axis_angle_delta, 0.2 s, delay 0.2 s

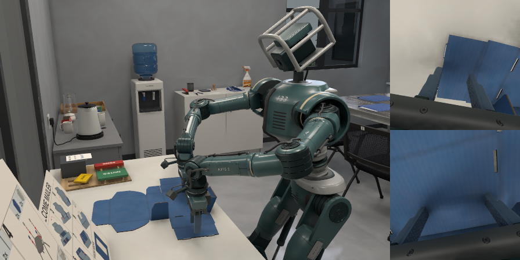R 465 -39 15, -1 0 -100, 0 -100 0, 100. L 488 228 37, 1 -11 -99, 0 -99 11, 45. Base. Camera 695 1235 635, -20 -94 -26, -98 21 -2

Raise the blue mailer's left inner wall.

right position: 0.0 0.5 -1.9; rotation: 0.32 0.94 0.11 0.4; gripper: 10.0
left position: 0.2 -0.8 -3.0; rotation: 0.74 0.67 0.00 1.5
base: 0.0 0.0 0.0
